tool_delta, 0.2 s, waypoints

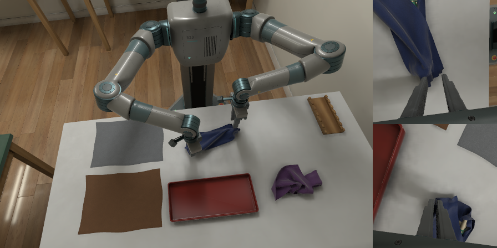R -30 1032 450, 0 100 0, -36 0 93, 7. L 183 1009 601, 0 100 0, -15 0 99, 33. Base. Camera 1934, -5 86 51, 100 6 0

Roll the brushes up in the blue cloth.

R500500500500500500497 L512510517500500488495
